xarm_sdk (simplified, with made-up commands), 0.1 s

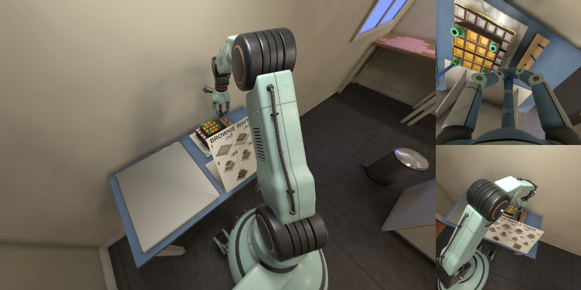R 518 -215 164, 0 0 -100, -7 -100 0, 1, tips 0 -8 146, 7 4 146, -9 5 146. Base. Camera 32 166 700, 48 -36 -80, -60 -80 0
arm.set_servo_cartesian([518.2, -215.4, 164.0, -179.9, 0.1, -4.2])
arm.set_gripper_position(8)
arm.move_thumb(0.0, -8.0, 146.3)
arm.move_index(7.2, 3.7, 146.2)
arm.move_middle(-8.6, 5.1, 145.9)
base.move(0.0, 0.0, 0.0)

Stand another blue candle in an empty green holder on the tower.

arm.set_servo_cartesian([529.7, -157.9, 179.0, -179.6, 0.5, 6.3])
arm.set_gripper_position(0)
arm.move_thumb(0.0, -2.3, 143.5)
arm.move_index(0.0, -0.2, 142.2)
arm.move_middle(-1.3, 0.6, 141.3)
base.move(-0.1, 0.0, 0.0)
